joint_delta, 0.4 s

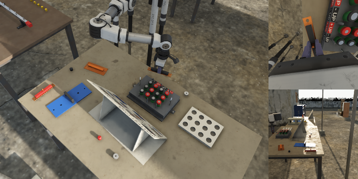R joints 4 95 -93 115 -87 85 16, 508 358 889, 1 0 -100, 100 7 1, 15. Torso joints 628. Base. Camera 1342 541 1839, -54 -22 -81, -42 91 3

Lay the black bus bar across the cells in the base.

R533525562445550554112485 B500500500
